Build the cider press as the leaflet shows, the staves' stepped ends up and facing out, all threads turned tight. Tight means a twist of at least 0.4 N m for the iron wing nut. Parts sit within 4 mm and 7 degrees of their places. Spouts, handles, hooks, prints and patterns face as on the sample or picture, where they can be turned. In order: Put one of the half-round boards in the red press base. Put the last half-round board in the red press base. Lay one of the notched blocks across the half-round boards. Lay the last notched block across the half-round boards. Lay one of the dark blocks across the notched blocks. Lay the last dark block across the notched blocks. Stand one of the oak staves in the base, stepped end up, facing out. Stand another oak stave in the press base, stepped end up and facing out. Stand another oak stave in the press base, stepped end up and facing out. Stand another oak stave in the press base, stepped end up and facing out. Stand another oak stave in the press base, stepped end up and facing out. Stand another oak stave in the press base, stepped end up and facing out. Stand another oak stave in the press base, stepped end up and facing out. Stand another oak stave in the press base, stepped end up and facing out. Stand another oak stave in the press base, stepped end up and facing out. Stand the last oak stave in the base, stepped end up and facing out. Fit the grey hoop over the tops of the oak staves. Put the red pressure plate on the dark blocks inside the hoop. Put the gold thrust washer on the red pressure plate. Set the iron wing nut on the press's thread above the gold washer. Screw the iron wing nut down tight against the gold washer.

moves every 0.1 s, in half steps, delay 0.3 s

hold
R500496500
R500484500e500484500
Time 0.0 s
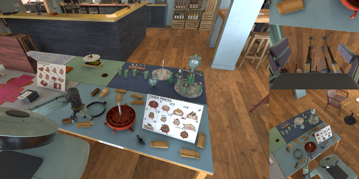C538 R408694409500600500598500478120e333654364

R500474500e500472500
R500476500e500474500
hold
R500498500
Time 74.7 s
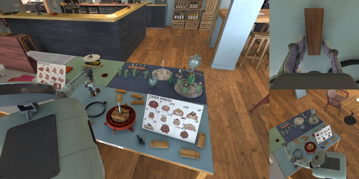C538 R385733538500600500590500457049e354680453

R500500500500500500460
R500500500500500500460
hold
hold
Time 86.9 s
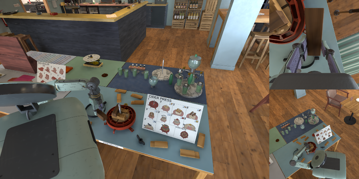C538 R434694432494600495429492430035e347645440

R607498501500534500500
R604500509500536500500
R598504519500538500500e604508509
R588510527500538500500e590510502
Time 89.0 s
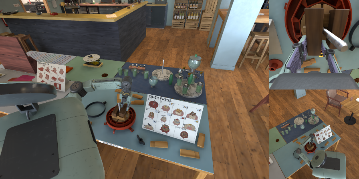C538 R476703452487599505406486530035e395658454

R497516501
R501508498
R504504498498500499500
R503504499497500493500
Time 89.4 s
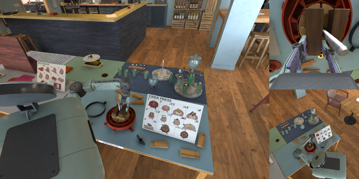C538 R474706453487599505406486530035e393659454

R499504502495500485500
R495506501495500481500
R493506500494500483500
R495504501
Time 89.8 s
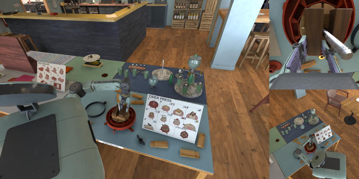C538 R474707453492600503405491531035e390661455

hold
R500502500500500500500
hold
hold
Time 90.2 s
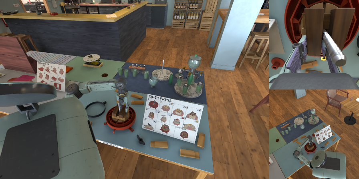C538 R473708453500600500405500531035e385664456

R500502500500500500510
R500502500500500500508
hold
hold
R500486500500498500500
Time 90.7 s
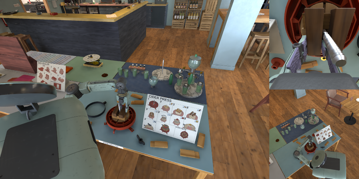C538 R473708453500600500405500531038e385664456

R499460502e499478495
R488450512497490498500e485474493
R469460528494476494500
R454476542491466492500
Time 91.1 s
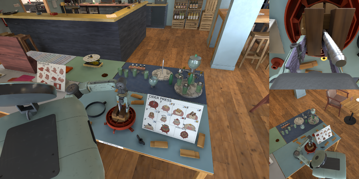C538 R473706453500600500405500530043e385662456

R444486550489464491500
R443494548492464490500e431510494
R445498542492464490500e433508490
R447500538491466492500e439512489
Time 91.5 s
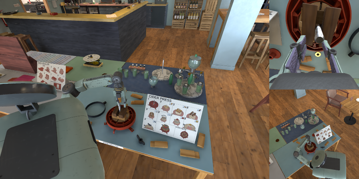C538 R466698460505600495401506511043e374662455

R451504536491466492500
R452506534491464492500
R451508536491462492500
R455512536492464490500
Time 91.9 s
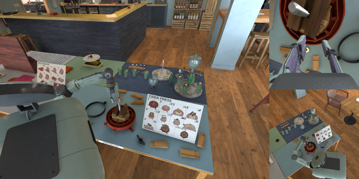C538 R454698469514599491402512484043e360665453

R457516537492466490500e449520484
R454520538491464492513e449520481
R455522536491464492500e455522482
R454524538491466492500e456524480
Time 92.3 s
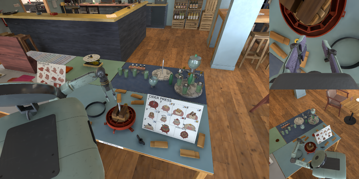C538 R444700477524597490411517457043e348670449

R453526539491464492500
R454530538492464490500
R453534539492464490500
R453536539491464492500e464530478
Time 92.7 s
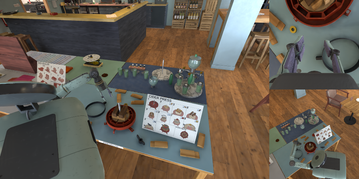C538 R433705485532594490427518434056e339675445

R451540538491464492500e465528477
R455538536492468493500e466528475
R460536532494472494500e474524482
R475522522496480495500
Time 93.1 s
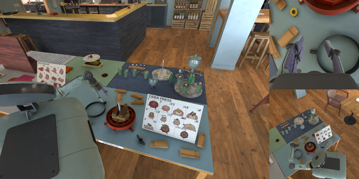C538 R423712493541591494449517416056e331682440

R489508510
R497502501
hold
hold
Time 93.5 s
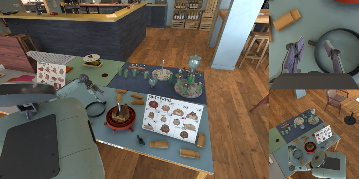C538 R416718499546589498466515407056e327686437

hold
hold
R503500499
hold
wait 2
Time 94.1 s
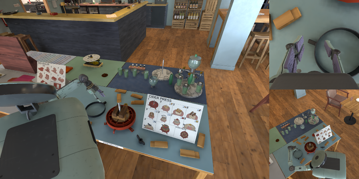C538 R416718499546589498466515407056e327686437

B501501497
B505503490
B510507480
B516511469
B522514459
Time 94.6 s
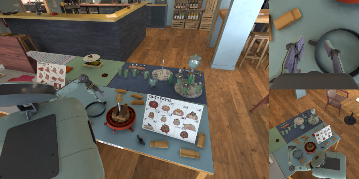C538 R418718499546589498465516408056e328686439

B527517450
B530520442
B533522436
B536523431
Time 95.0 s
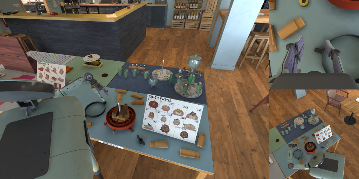C538 R430718503545589492454515412056e333686453

B538524427
B539524425
B541525423
B540525424
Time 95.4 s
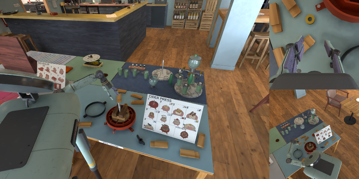C538 R452719505542589483437515424056e347686476

B538523429
R501498498 B536522431
B533521437
B528519445
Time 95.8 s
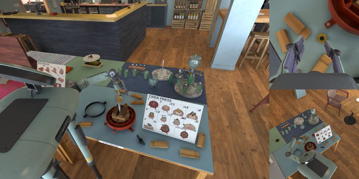C538 R476718502537589474421515440056e368686498

B525516452
B520513461
B514510471
B509507482
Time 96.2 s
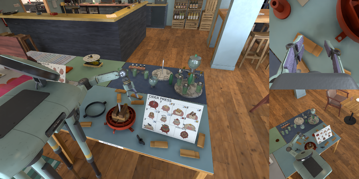C538 R494718496532589468412515454056e387686511

hold
hold
hold
hold
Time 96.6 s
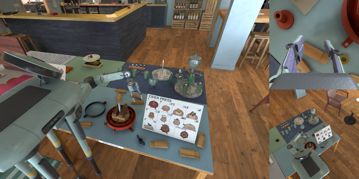C538 R500718493530589466410515460056e394686514

hold
R497498517497492501500
R494494534493482500500
R492492551491474499500
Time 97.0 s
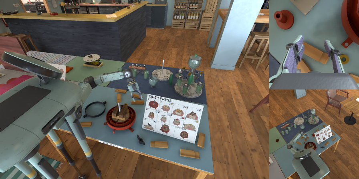C538 R500718493530589466410515460056e394686514

R491492562491470499500
R490496567488466500500e471502501
R489502566488466500500e476500502
R489508566488468500500e474504501
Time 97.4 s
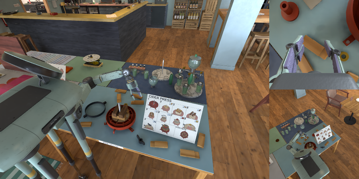C538 R498717504536587467418513444056e389687515

R489514566488466500500e477514500
R491518562488466500500e479516499
R491524558490468501500e478514498
R492530544493472500500
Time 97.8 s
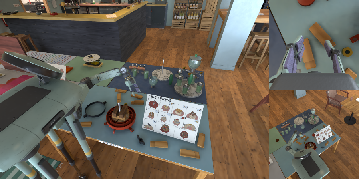C538 R496718518544584469435506424056e384688515

R496532523494480499500
R498520511496488500500
hold
hold
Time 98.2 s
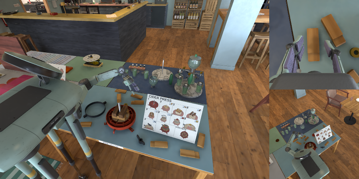C538 R494725527551582473452500412056e380693514

R501500498
R501504498
R501524498
R501542498
R500542500500502500500
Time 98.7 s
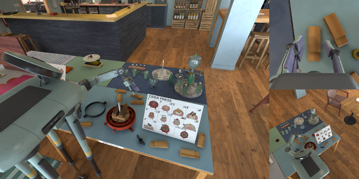C538 R494725528551582473454500411056e379693514

R498530499
R500512500
R500504500
hold
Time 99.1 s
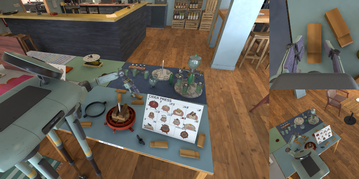C538 R494733527551582473453500412056e379698514

R500500500500500500460
R500500500500500500460
R500500500500500500460
R500500500500500500460
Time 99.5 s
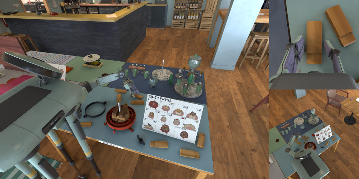C538 R494734527551582473453500412056e379698514

R500500500500500500460
R500500500500500500490
R500500500500500500490
R500500500500500500490
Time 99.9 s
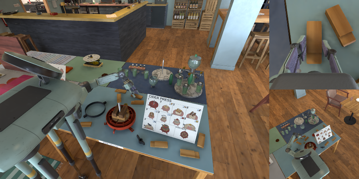C538 R494734527551582473453500412042e379698514

hold
hold
R499482497498496503500e501478503
R499464495496490507500
R494456487493482515500
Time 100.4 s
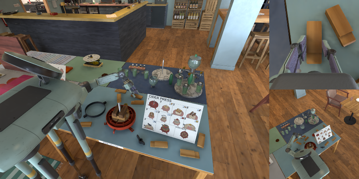C538 R494734527551582473453500412041e379698514

R489460479490476520500
R487462476489472522500
R484466472489470522500
R485470470490470520500e500452500
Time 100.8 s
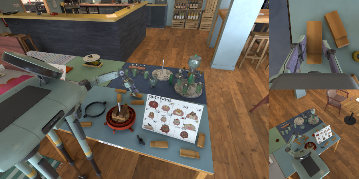C538 R493727525547585475463493408041e380690515

R484470469489470522500
R482470468489470522500
R483472466489470522500
R483470466489470522500
